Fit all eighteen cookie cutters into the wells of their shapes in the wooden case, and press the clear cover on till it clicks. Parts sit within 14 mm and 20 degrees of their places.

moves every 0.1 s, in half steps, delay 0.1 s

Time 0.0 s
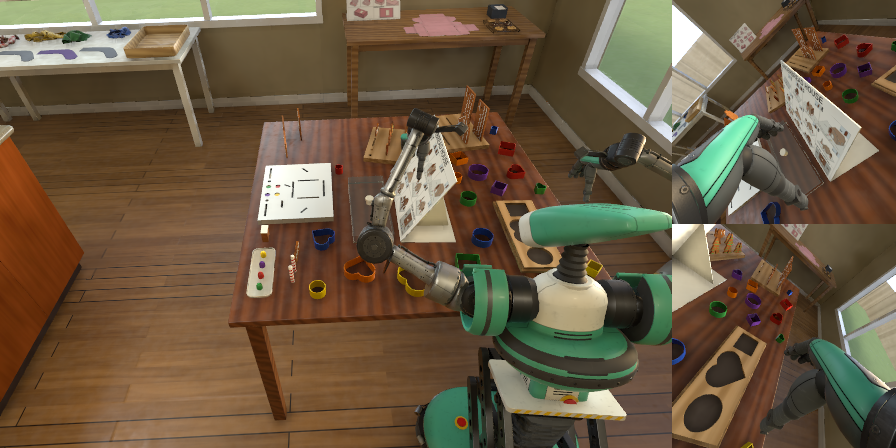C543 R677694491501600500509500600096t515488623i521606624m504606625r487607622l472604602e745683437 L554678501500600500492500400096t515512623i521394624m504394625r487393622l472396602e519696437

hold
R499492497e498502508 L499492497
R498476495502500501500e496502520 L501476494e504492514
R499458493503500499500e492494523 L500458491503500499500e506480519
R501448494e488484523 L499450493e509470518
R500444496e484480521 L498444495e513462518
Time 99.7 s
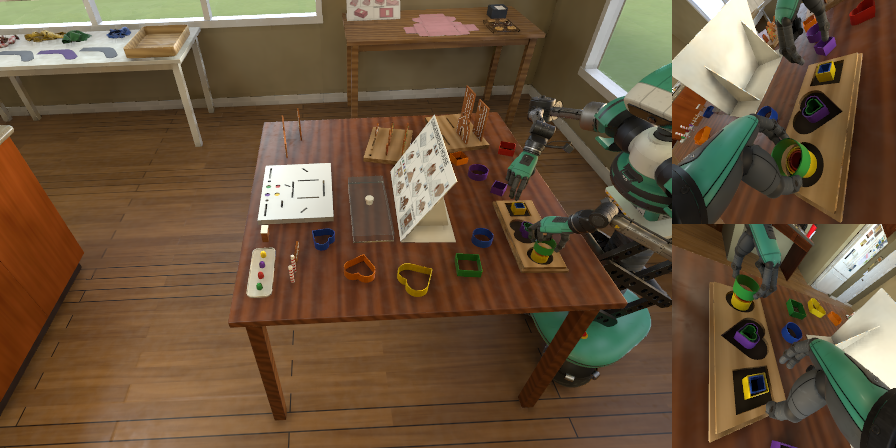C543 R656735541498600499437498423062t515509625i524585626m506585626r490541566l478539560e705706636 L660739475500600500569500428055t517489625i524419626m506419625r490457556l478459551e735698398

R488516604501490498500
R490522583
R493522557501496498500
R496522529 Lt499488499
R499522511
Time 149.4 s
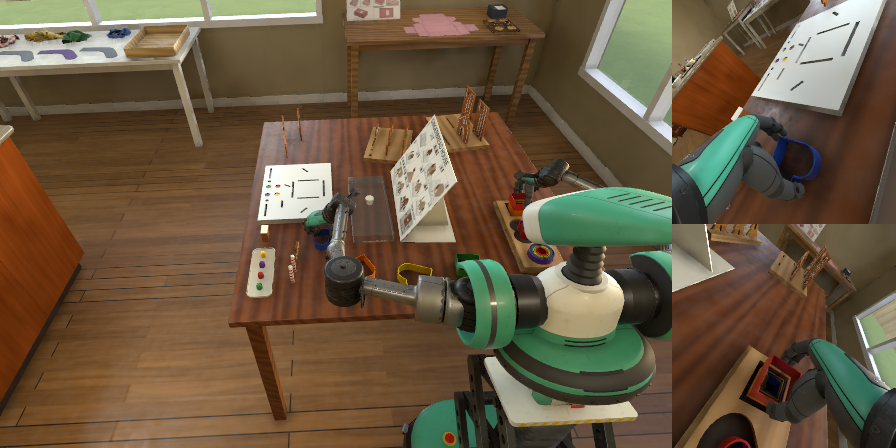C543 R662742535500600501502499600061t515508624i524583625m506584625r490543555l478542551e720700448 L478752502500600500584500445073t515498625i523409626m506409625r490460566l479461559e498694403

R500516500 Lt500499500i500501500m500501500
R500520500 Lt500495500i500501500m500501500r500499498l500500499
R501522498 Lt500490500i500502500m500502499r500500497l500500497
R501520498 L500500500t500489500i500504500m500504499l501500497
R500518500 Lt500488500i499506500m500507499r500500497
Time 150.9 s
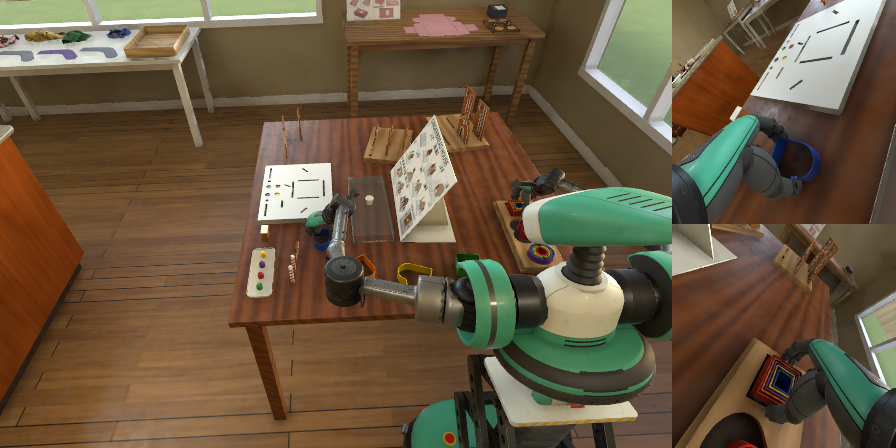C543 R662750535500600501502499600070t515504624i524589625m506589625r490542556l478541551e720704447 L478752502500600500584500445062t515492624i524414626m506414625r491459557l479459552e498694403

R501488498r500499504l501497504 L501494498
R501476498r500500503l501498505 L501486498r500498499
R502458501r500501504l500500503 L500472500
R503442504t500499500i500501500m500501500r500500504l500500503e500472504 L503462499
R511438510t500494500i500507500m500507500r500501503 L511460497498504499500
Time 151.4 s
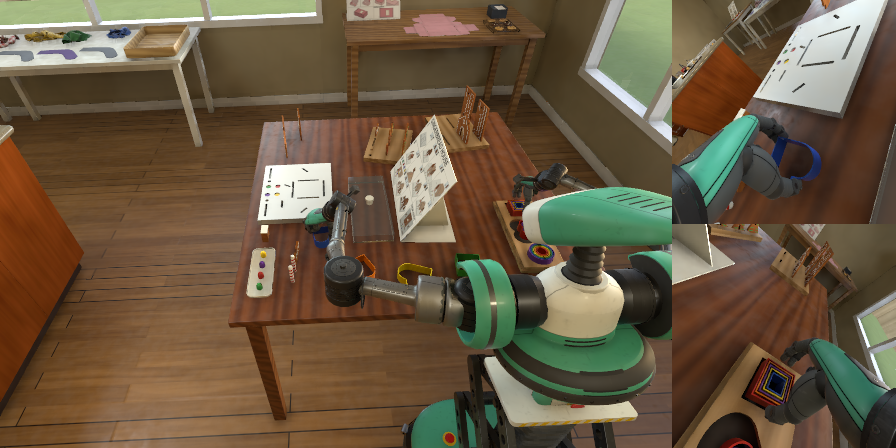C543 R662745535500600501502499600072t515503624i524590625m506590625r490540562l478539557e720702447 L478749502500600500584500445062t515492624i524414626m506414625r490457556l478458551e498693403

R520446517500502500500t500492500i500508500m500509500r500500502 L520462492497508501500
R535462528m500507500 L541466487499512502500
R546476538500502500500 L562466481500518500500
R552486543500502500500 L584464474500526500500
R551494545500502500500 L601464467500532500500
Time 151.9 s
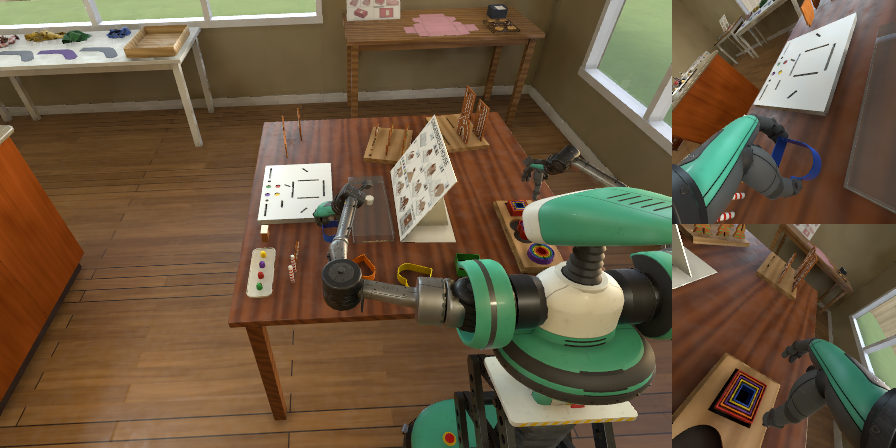C543 R671733542500600500503500600088t514495624i524598625m506599625r490541566l478539559e719697448 L489739499500600500577500436062t515492624i524414626m506414625r490457556l478458551e497691399

R542498536 L612468464498538499500
R528498524 L617470462499542497500
R514498512 L618474460499546497500
L618476460498548499500
L617478462498550499500
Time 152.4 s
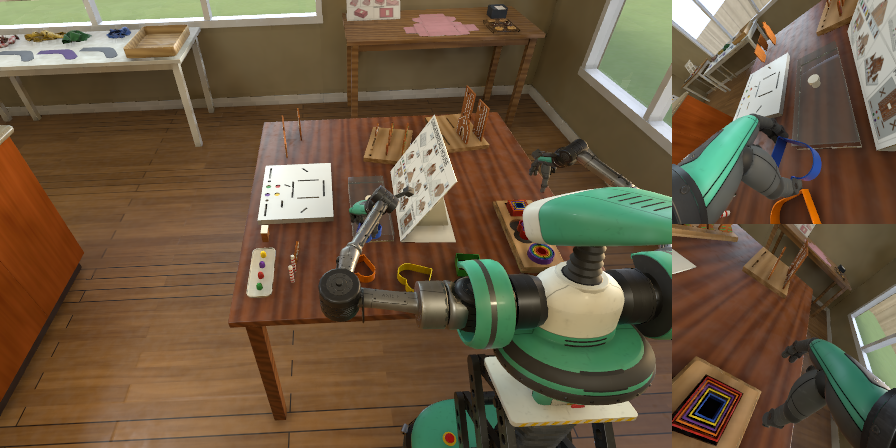C543 R679732549500600500504500600089t514495624i524598625m506599625r490541566l478539559e717696450 L520731489499600500547500412062t515492624i524414626m506414625r490457556l478458551e496690390

L618480465499552497500
L614480467499554497500
L613482469499554497500
L612486471499552497500
L611488473500552500500e502492535
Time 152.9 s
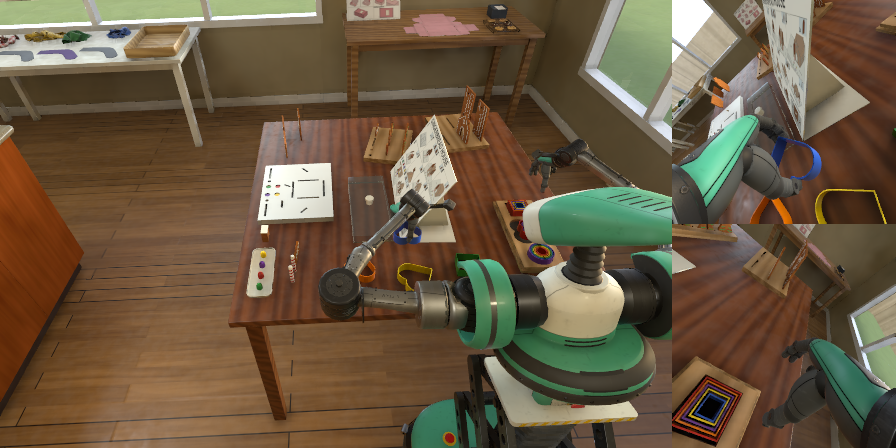C543 R679732549500600500504500600089t514495624i524598625m506599625r490541566l478539559e717696450 L551725479499600500500500400062t515492624i524414626m506414625r490457556l478458551e496689390

L612492475500554500500e505488546
L610496479499554497500
L609506490499552497500
L612508502501552498500
L613512512498552499500
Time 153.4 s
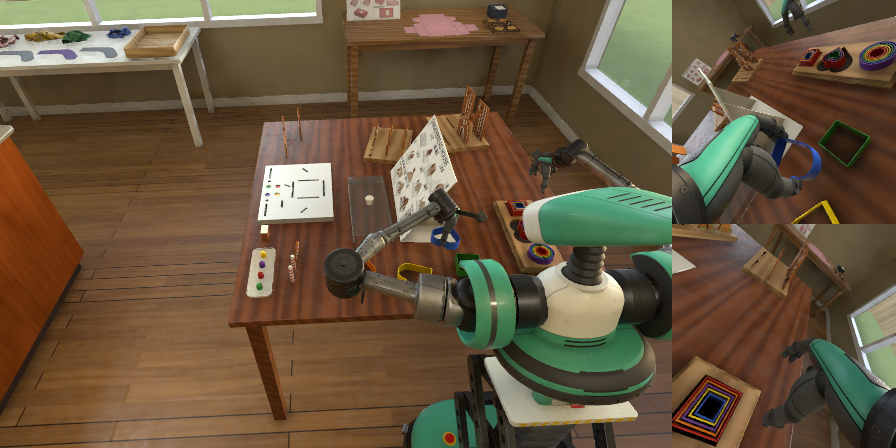C543 R679732549500600500504500600089t514495624i524598625m506599625r490541566l478539559e717696450 L578725474499600500457500410062t515492624i524414626m506415625r490457556l478458551e498688404

L612514523498552499500
L614514533501552498500e559502599
L615516540501552498500
L615514547501550498500
L616516550499550497500
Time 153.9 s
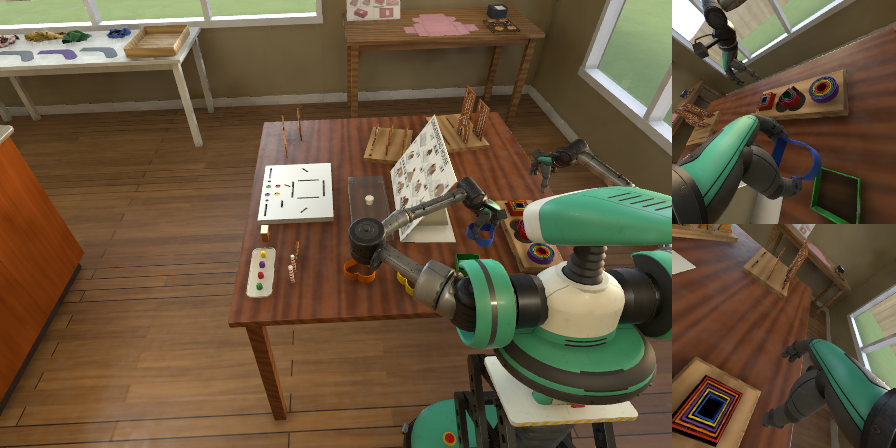C543 R679732549500600500504500600089t514495624i524598625m506599625r490541566l478539559e717696450 L612729482498600500416498445062t515492624i524414626m506415625r490457556l478458551e514688431

L615516551502548496500e605516580
L613516555502544496500e613514568
L612516554501540498500e623516558
L610516553501536498500e630518545
L599518548502528496500e621516532
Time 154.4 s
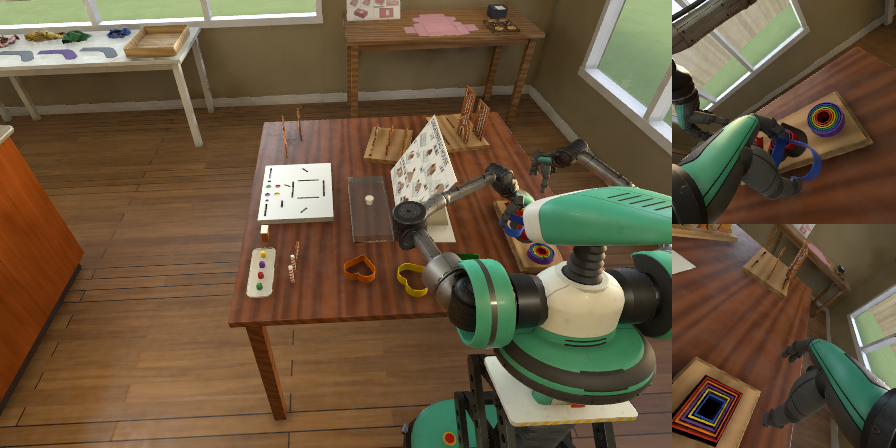C543 R679732549500600500504500600089t514495624i524598625m506599625r490541566l478539559e717696450 L642733496499600500401499485062t515492624i524414626m506415625r490457556l478458551e544692452

L585518540501522498500
L561518530503516499500
L540520519503510499500
L519518510
L507512504
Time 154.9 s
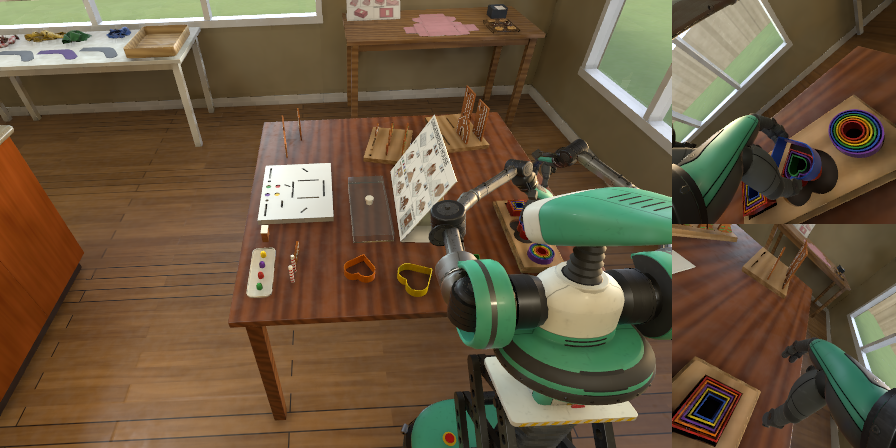C543 R679732549500600500504500600089t514495624i524598625m506599625r490541566l478539559e717696450 L660738505499600500400499502062t515492624i524414626m506415625r490457556l478458551e571695456

L499508502
hold
L500502500
hold
hold
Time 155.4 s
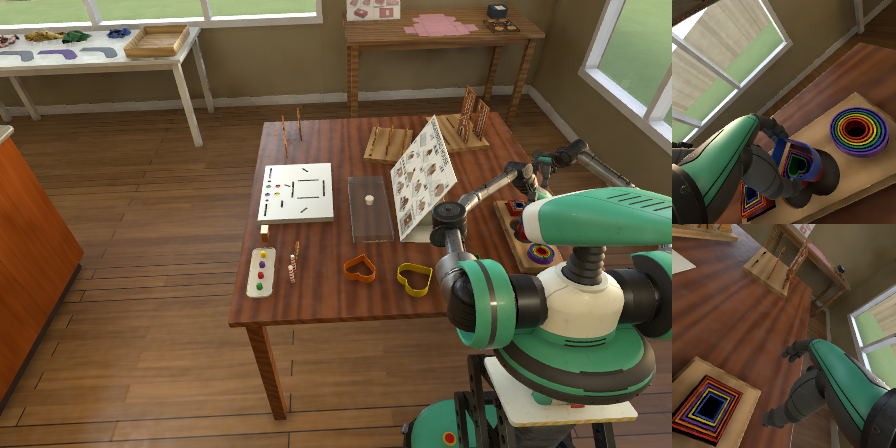C543 R679732549500600500504500600089t514495624i524598625m506599625r490541566l478539559e717696450 L660740505499600500400499501062t515492624i524414626m506415625r490457556l478458551e572697456

hold
L497506505498500499500
L494514511
L496514507497500501500t502489500i498506500m501506500
L499510502
L500512500
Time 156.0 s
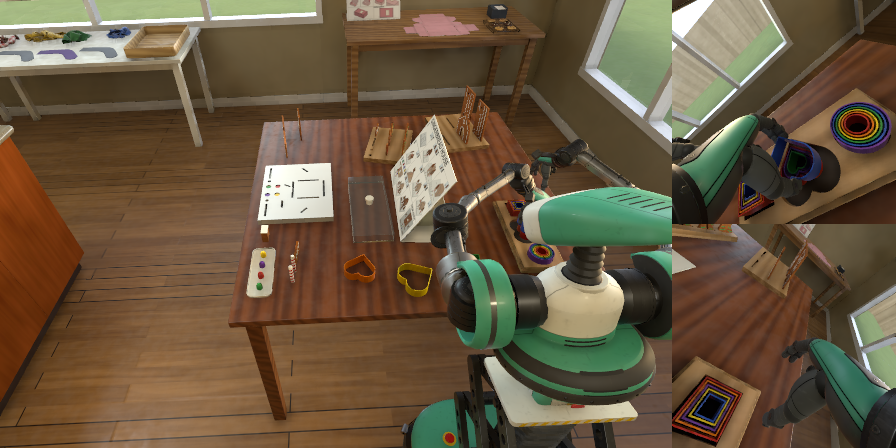C543 R679732549500600500504500600089t514495624i524598625m506599625r490541566l478539559e717696450 L660742507500600499400500501062t516492624i524414626m506415625r490457556l478458551e573698456

L500516500
L500520500t499488499
L498522499
L499520497
L499516497
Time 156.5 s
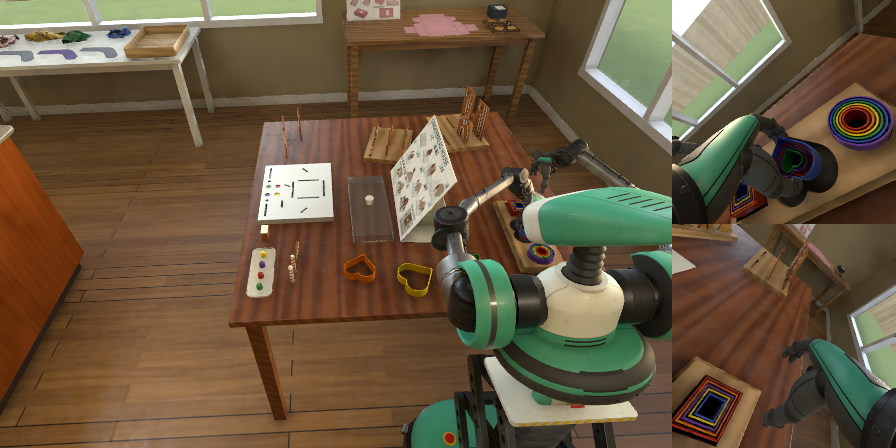C543 R679732549500600500504500600089t514495624i524598625m506599625r490541566l478539559e717696450 L660747507499600499400499501062t516492624i523414626m506415626r490457556l478458551e574700455

L500512500
L500508500t500491500i499504500m501504499
L500506500t500497500i500501500m500501500
Lt500501500i500499500m500499500
Lt500501500i500499500m500499500
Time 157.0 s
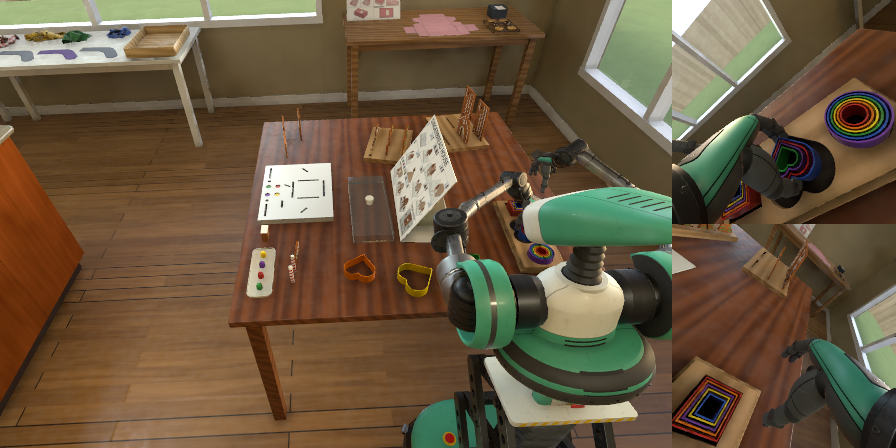C543 R679732549500600500504500600089t514495624i524598625m506599625r490541566l478539559e717696450 L660750506499600499400499501063t516492624i523414626m506415625r490457556l478458551e574702455

Lt500502500i500498500m500498500
Lt500502500i500497500m500497500
Lt500505500i500495500m500495500r500501501l500501501
Lt500504500r500501502l500502504
L501498498i500499500m500496500r500502506l500501503
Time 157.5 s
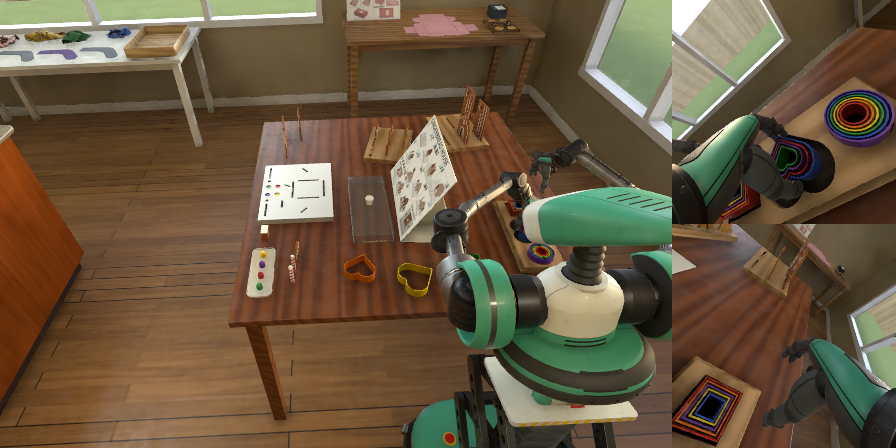C543 R679732549500600500504500600089t514495624i524598625m506599625r490541566l478539559e717696450 L660751506499600499400499501072t516497624i524409626m506410625r490458556l478459552e574702455

L501484498t499500500m500499500r500501504l501501506
R499500497 L498470499r500503504l501501504e495480502
R489500487 L493462496500498500500m500501500r500502503l501501504
R477500475 L485464490500496500500t500503500i500497500m500498500r500501503l500500502
R460500456 L467470481500494500500t500509500i500491500m500492500r500500502
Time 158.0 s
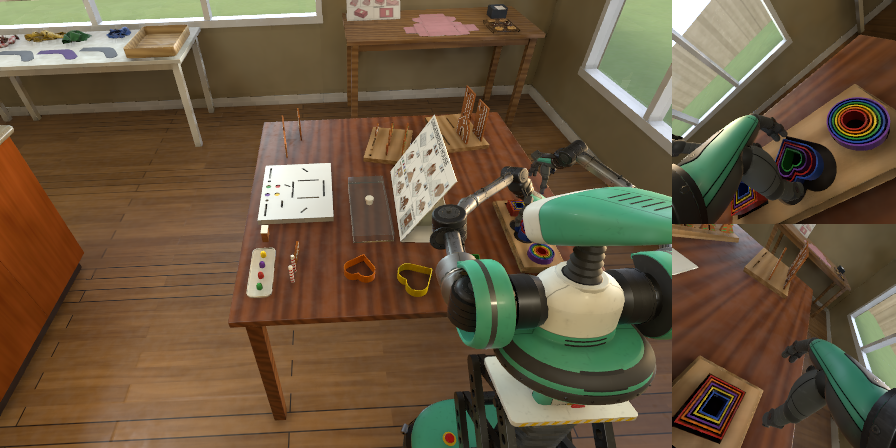C543 R678733547500600500504500600089t514495624i524598625m506599625r490541566l478539559e718696449 L659745506499600499400499500074t515498624i524409626m506408625r490461563l479461558e572699456

R445500442500502500500e516498490 L448478470500490500500t500510500i500489500m500490500r500500502l500500501
R428502426e514496491 L425486458500486500500r500500502
R418502414498502499500 L406488446498482499500r500499501
R414504410 L394490440498476499500r500499501e368488458
R414504410497502501500 L389494437498472499500
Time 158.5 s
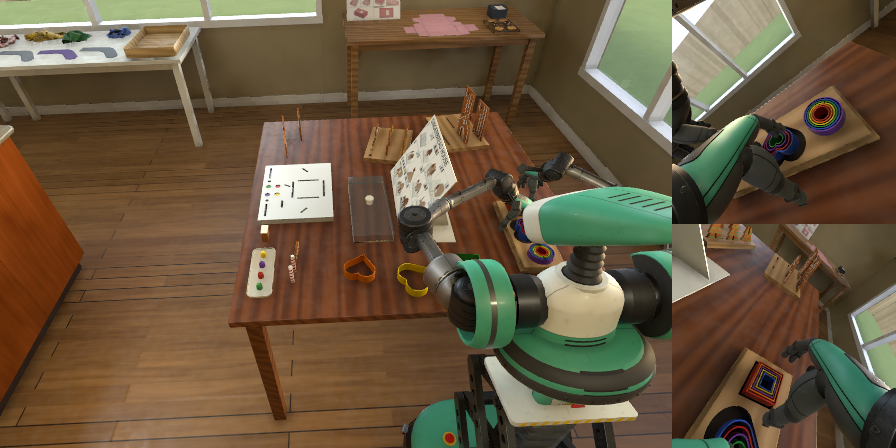C543 R660733529500600501506499600089t514495624i524598625m506599625r490541566l478539559e721697447 L640740495500600500401500487095t515508624i524397625m506398625r490460566l479461560e548697453

R415504408 L386496438499470502500
R415504408498502499500 L386498438497466501500
R414504410498502499500 L384496441497464501500e394486406
R412504409e452500527 L381496447499464502500e405484393
R414504410498502499500e445500528 L378496452499464502500e416488384
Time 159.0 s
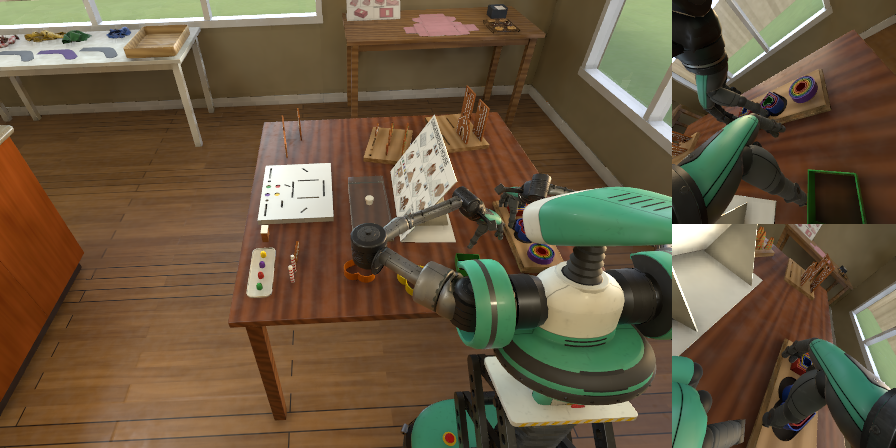C543 R636735505500600501508499600089t514495624i524598625m506599625r490541566l478539559e715699451 L608739479500600500410500457095t515508624i524397625m506398625r490460566l479461560e515694433

R414504410498502499500e433504528 L377498456497462501500e429490372
R414506410e425508526 L376498465497462501500e444488369
R416508411498502499500e417504524 L373496474499462502500
R418510414e414480522 L372496482499462502500
R425512420e418456518 L369498488499464502500
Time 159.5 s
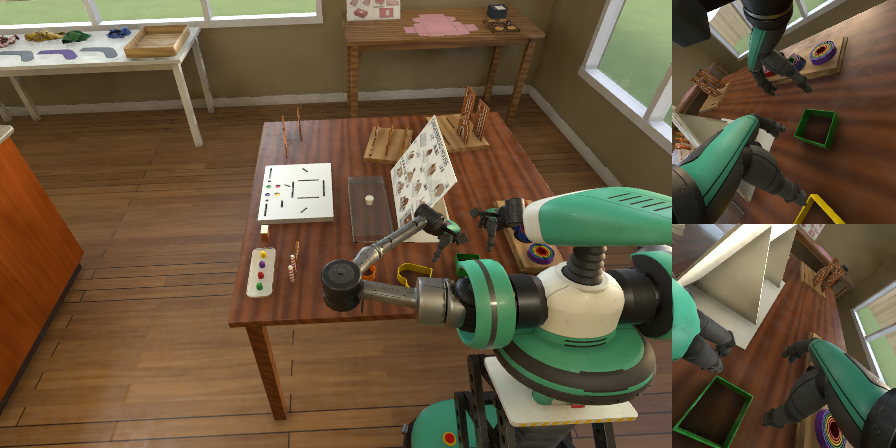C543 R612736481500600501510499600089t514495624i524598625m506599625r490541566l478539559e697700458 L575738469501600500431501428095t515508624i524397625m506398625r490460566l479461560e497691398

R441516435e434450510 L369496492499466502500
R457520453497502501500e448456504 L369496495499466502500
R475522474e468470501 L369496499499468502500
R491522491e487486500 L371498500500470500500
R498514499 L376502500500474500500
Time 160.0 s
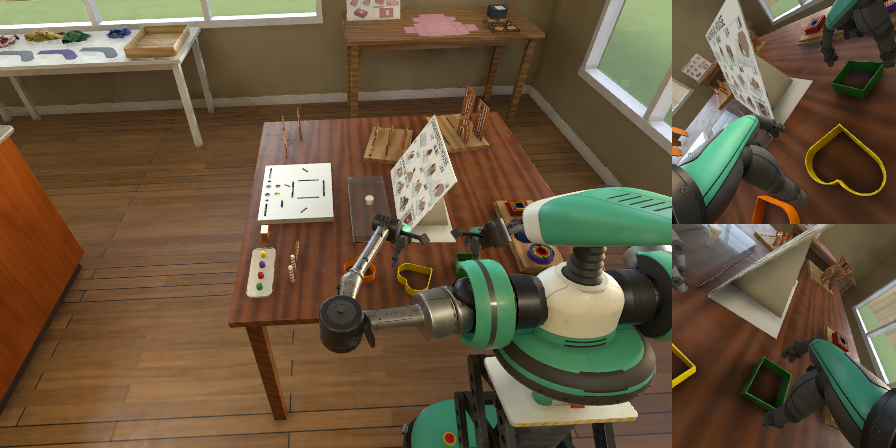C543 R600741468500600500511500599089t514495624i524598625m506599625r490541566l478539559e680689461 L542737467500600500454500411095t515508624i524397625m506398625r490460566l479461560e496688370

R500506500 L383504500499478502500
R502504501 L403510499499484502500
L426516499499488502500
L457522500499492502500e501506494
L482524500
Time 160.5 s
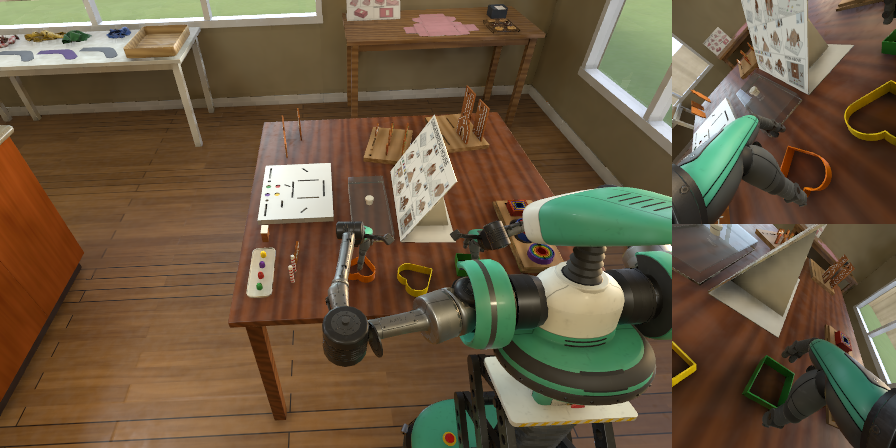C543 R599743468500600500511500599089t514495624i524598625m506599625r490541566l478539559e680689461 L513740467500600500472500404095t515508624i524397625m506398625r490460566l479461560e498687362

L496516500
L500508500
L503504499
hold
hold
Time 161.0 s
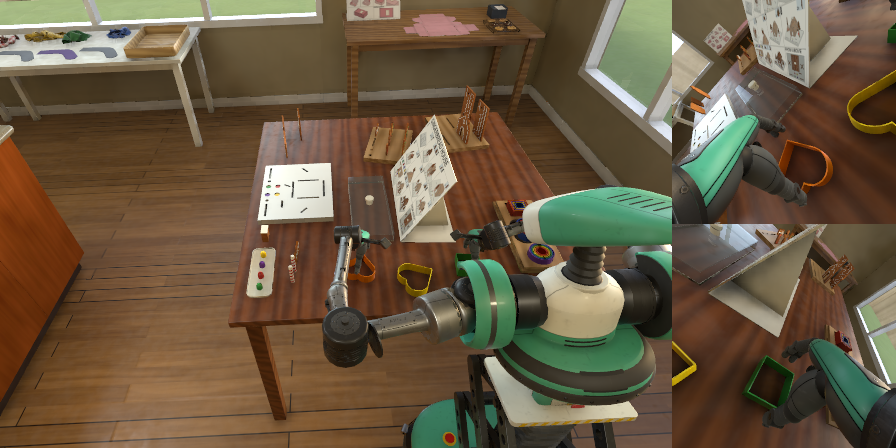C543 R599743468500600500511500599089t514495624i524598625m506599625r490541566l478539559e680689461 L512744467500600500473500404095t515508624i524397625m506398625r490460566l479461560e498688362

L500498500
hold
hold
hold
L500498500
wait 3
R503512504 L500512500502498501500
R504524509 L497526501
R503532506 L498534499
R501534503t501503500i500496500m500497500 L500534500t500497500i500501500m500502500
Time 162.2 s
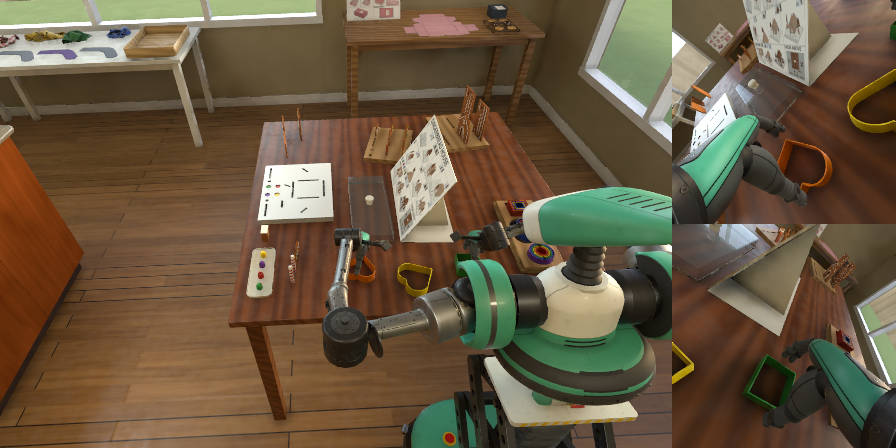C543 R600746469500600500511500599089t514495624i524598625m506599625r490541566l478539559e681690461 L511746468500600500474500403095t515508624i524397625m506398625r490460566l479461560e498688362

R500526500t501509500i500491500m500492500 L500526500t500492500i500507500m500508500
R500514500t500513500i500487500m500488500 L498516499t500488500i500511500m500512500
R500506500t500512500i500494500m500488500 Lt500489500i500511500m500512500
Rt499500500i500499500m500495500 L501502498t500496500i500504500m500505500
R501502498t500504501i499497501m500499500 Li500499500m500500499
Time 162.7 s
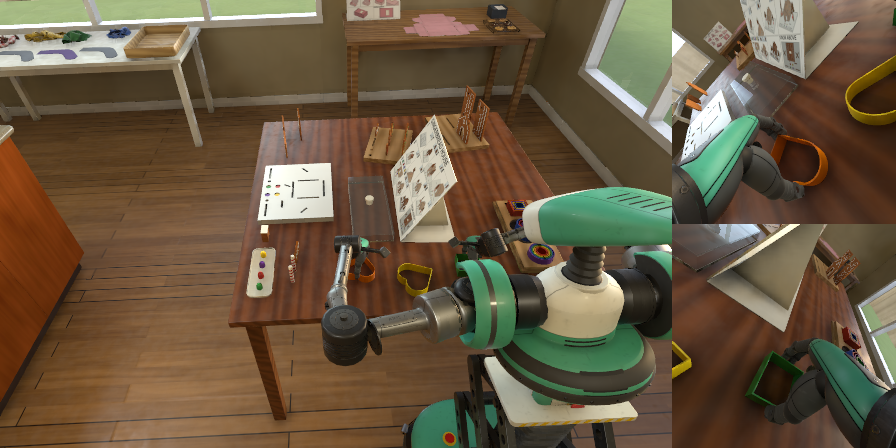C543 R600752469500600500511500599071t515503624i524589625m506590625r490541566l478539559e680693461 L511752468500600500474500403078t515499624i524406626m506407625r490460566l479461560e498688363

Rt500509501i499495501m500498500r500500498l501500499 Lt500492501i499501501m500501500r500500498l500500498
Rt501515500i499493500m500496499r500500497l501501497 Lt501486501i499504501m500504500r500500497l501500497
Rm500495500
Rr500500497 Lt501489500i499506500m500507500r500500497l501499497
R501494503i500493500r500500497l500500498 L500494500t500490500r500500497
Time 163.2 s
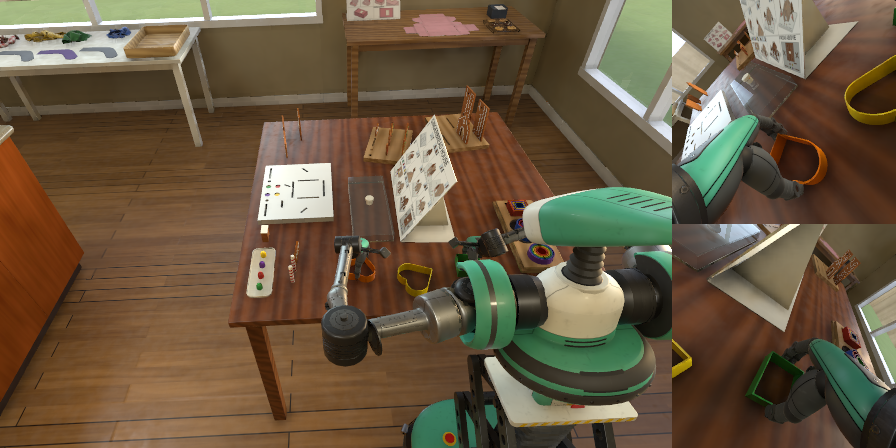C543 R600752469500600500510500599070t515504625i524589625m506589625r490541563l479540557e680693461 L511752467500600501474500403075t515497625i524406626m506407625r490460563l479461557e498688363

R501486503l500500498e498486499 L500486500l500500498
R500468500r500500497l500500498 L500472500m501506500r500500497l500500498
R502454501l500501498 L503458499
R512452511r500501497l500501498 L512450499501504498500r500499497l500499498
R525454526 L524448501501506498500e501506498
